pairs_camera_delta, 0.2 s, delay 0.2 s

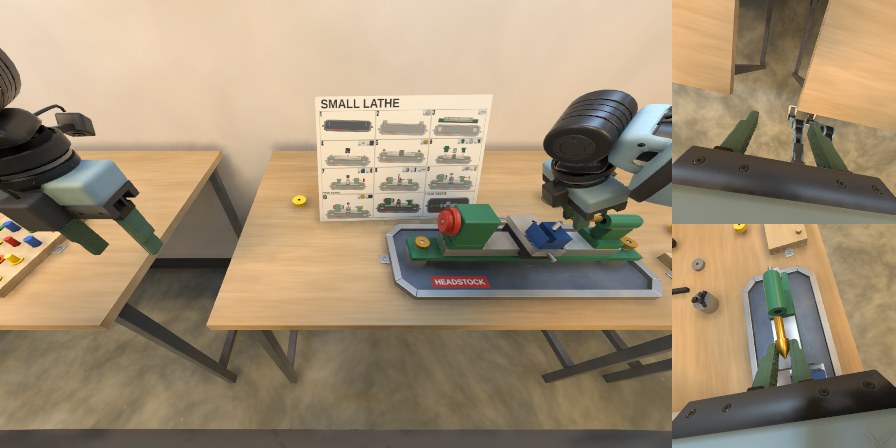R 457 -12 432, 57 56 60, 1 73 -69, 17. L -297 29 318, 0 68 73, 100 0 0, 69. Base. Head 0 46. Camera 442, 0 -69 -72

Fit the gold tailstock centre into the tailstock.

R: position x=+0 y=+2 z=+2 rotation rx=+0.2 ry=+0.1 rz=+0.4 grip=-17 | L: position x=+0 y=+0 z=+0
